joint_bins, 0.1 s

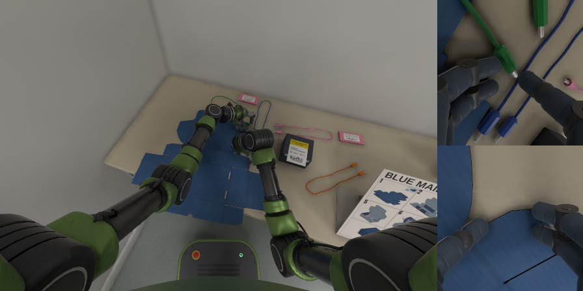R joints -13 2 110 16 -78 139, 518 -115 819, 9 -16 -98, -62 -78 7, 39, tips 0 -29 145, 12 27 146, -12 27 146. L joints -20 33 53 74 -48 97, 695 -146 827, 22 -53 -82, 31 -76 57, 16, tips 0 16 146, 12 -17 147, -12 -17 147. Torso joints 585. Base. Head 0 58. Camera 103 -1 1576, 53 0 -85, 0 -100 0

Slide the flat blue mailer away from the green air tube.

124 125 131 125 129 133 81 128 128 128 128 128 128 128 128 128 128 128 128 128 128 128 31 128 128 128 128 128 128 128 129 128 128 128 128 128 128 128
